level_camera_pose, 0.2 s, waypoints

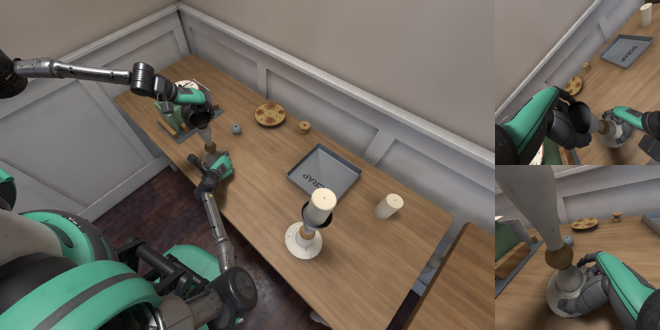R -193 768 512, -42 68 60, 81 -2 59, 52, tips 26 3 125, 20 97 125, 6 45 64, -10 43 57, -22 42 51. L -198 539 522, -2 100 0, -85 -2 -52, 39, tips 17 -10 124, 15 -84 126, 7 -44 64, -10 -41 57, -22 -41 52. Base. Camera 794, -7 84 53, 100 8 0
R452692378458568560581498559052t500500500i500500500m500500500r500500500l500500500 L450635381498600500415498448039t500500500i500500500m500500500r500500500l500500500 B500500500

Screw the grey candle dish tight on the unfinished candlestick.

R452696377458570558581500558037t490513500i495481501r499500500 L451635382498600500401498483025t499479498i502519498m500500499r499499499l500500499 B500501500
